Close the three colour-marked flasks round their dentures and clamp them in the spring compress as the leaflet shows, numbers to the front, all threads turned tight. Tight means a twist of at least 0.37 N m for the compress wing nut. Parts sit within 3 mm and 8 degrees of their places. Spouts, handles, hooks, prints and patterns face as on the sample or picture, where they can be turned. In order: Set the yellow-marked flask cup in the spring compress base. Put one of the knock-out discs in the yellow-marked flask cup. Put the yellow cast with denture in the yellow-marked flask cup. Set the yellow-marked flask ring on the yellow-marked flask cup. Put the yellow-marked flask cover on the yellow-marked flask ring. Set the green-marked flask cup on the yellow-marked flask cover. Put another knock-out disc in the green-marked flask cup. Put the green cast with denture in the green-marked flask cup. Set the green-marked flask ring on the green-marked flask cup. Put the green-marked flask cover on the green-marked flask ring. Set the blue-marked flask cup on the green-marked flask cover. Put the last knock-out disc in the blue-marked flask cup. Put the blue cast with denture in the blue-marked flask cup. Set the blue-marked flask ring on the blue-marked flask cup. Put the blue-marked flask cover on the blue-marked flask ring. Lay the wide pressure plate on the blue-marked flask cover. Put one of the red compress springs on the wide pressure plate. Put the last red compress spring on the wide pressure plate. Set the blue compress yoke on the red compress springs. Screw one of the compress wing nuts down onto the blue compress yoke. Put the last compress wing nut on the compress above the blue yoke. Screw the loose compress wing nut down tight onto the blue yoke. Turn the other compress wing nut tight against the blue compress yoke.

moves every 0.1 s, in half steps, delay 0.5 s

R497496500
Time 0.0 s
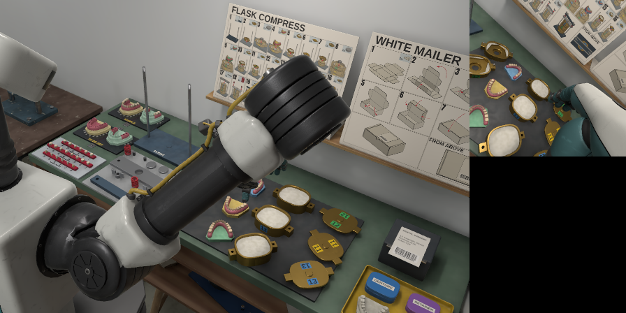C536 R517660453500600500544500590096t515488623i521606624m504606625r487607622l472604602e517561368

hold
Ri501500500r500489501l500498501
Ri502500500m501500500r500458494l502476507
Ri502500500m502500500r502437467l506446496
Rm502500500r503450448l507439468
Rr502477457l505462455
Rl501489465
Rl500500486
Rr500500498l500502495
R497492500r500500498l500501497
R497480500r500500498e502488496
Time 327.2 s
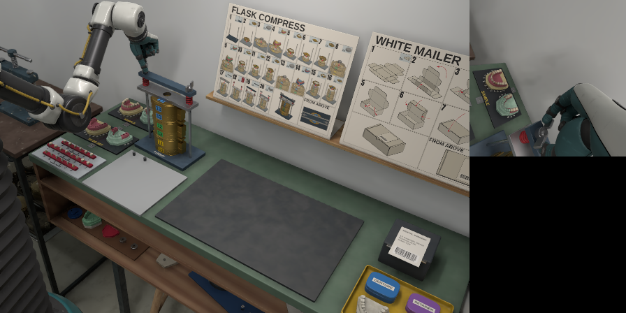C536 R433655584511599500504499600013t506527624i517565625m507544567r490540559l479539553e395651503

Rr499501499
Rt506507499i500494498r499502499
R496494500498514501500t506505500i500496499m500500501r500501500l500500501
R496494500498528504500t506504500i500497499m500500502r500500502
R496494500499540505500t506504500i499498500m500499503r500499503l501499502
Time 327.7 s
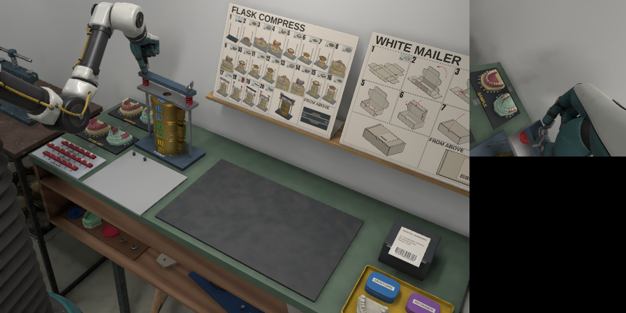C536 R433655584510599501508498600010t509529623i516564625m507545563r490541557l478541551e395651503

R496494500500542507500t507502500i499499500m500499504r500499503l501499503
R497496499501542506500i499500500m500499504r500499503l501499503
R497496499501540506500m500500504r500499503l500499503
R496496498502530503500t512502501r500499503
Ri498501500m500500502l500499502
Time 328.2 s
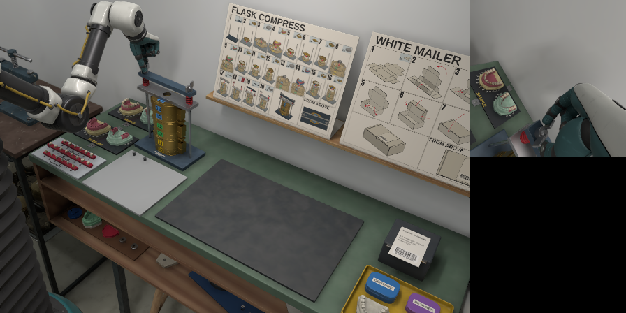C536 R433655584509600499515500599011t508529624i516564625m507545564r490543557l478542552e393651504

R496496498500506500500t513501501m500500502r500500502
Rl501500501
Rm500500502l501500501
R495496496497482495500t512501501r500500501
R492496495495440484500t512499502i498503501r500500501l500500501
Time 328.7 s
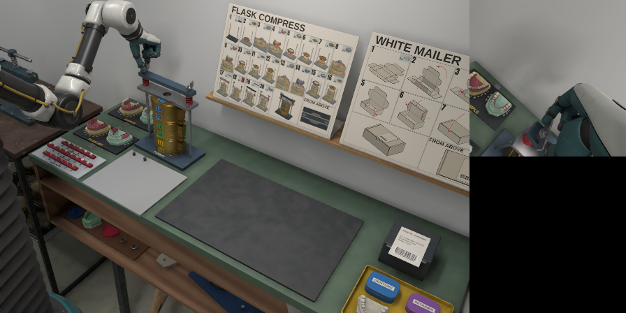C536 R433655585503600498543500590010t502528623i517564625m507544569r490541562l478540556e389651507

R494496494494402475500t511497502i498505501m500500502r500500502l500500502
R494494494498378471500t510496501
R496494493502392476500t507496501
R497494495503436486500i500501499
Rt501499500
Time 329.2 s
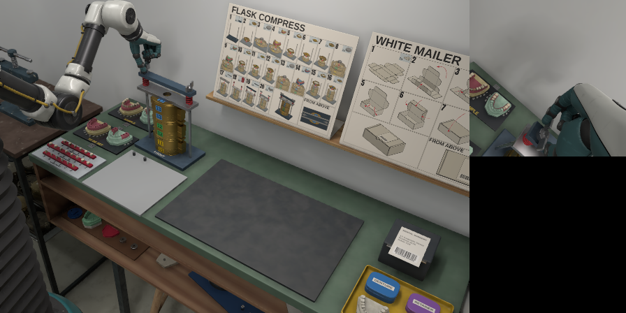C536 R433655585503600499542500591010t502528623i517564625m507544572r490541564l479539558e389651507

R496496500502496499500
hold
hold
hold
hold
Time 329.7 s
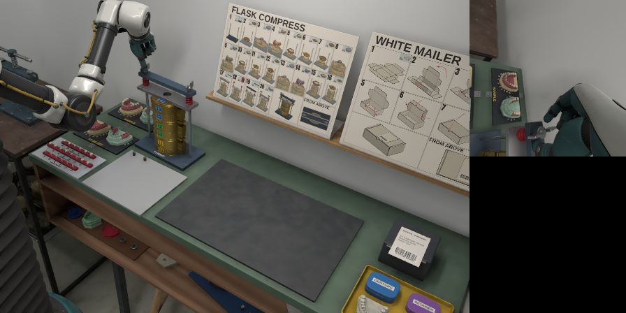C536 R433654584520598506467501594017t515524625i515569626m507544574r490541566l479539560e400649502

R498496497
R500496496
hold
hold
hold
R496478498500502500500
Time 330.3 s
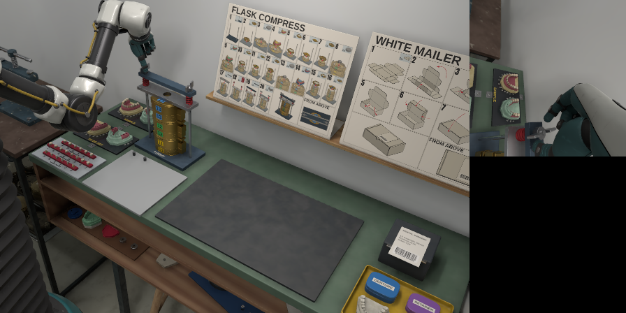C536 R433654584521598507465500594017t515524624i515569625m507544574r490541566l479539560e400649501

R498460492500504500500
R503448477499518503500
R508456455499532505500t500494500i500507500
R514462435498548508500t500486500i500515500
R517470424498554508500
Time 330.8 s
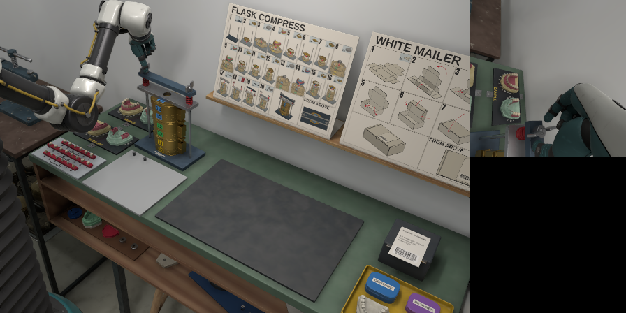C536 R433654584521598507465500594017t515524624i515569625m507544574r490541566l479539560e401649501

R519472420499560510500
R518476419499560510500
R518478419502560511500
R518478419502560511500
R520478418504562510500
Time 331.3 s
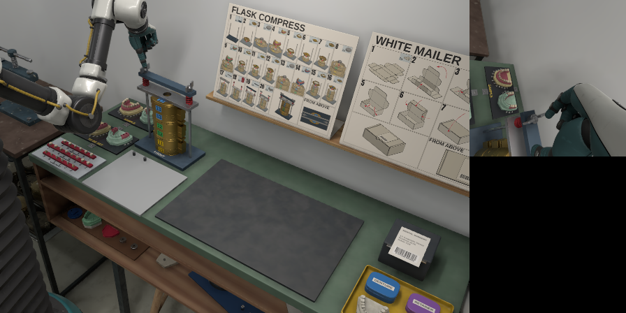C536 R435645575518598502487500599031t515515625i515579625m507544574r490541566l479539560e404649499

R519478416504562510500
R519480416505560511500
R518478419506558510500
R517480431506550506500
R509484450505538504500
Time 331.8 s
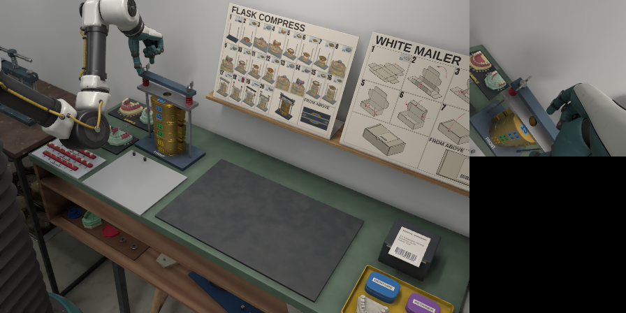C536 R440640556509600497535500594039t515510624i515584625m507544574r490541566l479539560e412650484

R502490473502522503500
hold
hold
hold
hold
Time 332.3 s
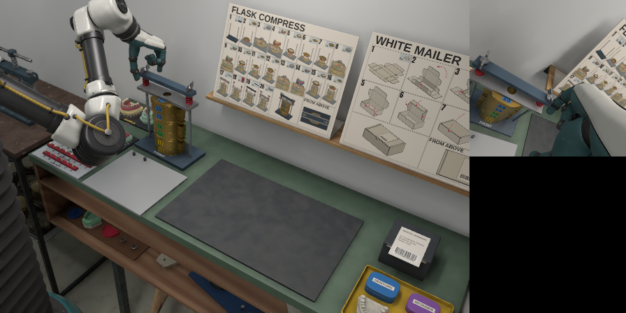C536 R445636537502600499573499569039t515510624i515584625m507544574r490541566l479539560e428640460

hold
hold
hold
hold
hold
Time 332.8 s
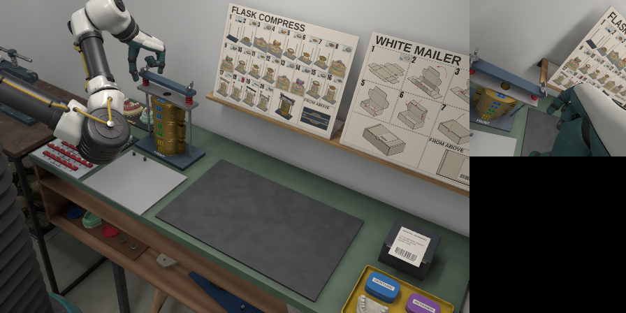C536 R445636535500600500577500564039t515510624i515584625m507544574r490541566l479539560e433632452

hold
hold
hold
hold
hold
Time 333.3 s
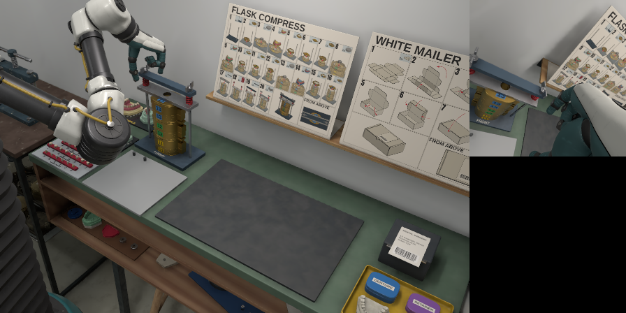C536 R445636535500600500577500564039t515510624i515584625m507544574r490541566l479539560e433632452

hold
hold
